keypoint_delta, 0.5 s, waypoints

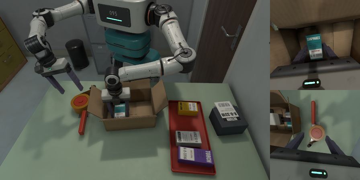R -351 579 593, 24 97 -2, -97 24 8, 98. L -120 710 533, 0 100 0, 100 0 6, 70. Base. Camera 736, -4 71 70, 100 6 0

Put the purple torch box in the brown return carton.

R500500501500501497500501500 L501461500503502501494500499 B499500500
